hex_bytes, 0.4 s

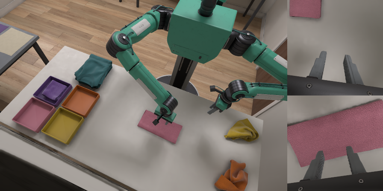R 152 954 382, -1 100 0, -86 -1 51, 44. L 418 866 418, -25 97 -5, 52 18 84, 35. Base. Camera 1049, 3 86 50, 100 -4 0

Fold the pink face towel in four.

86C7B3A047F37F0706996800800800800800800AF8800800800
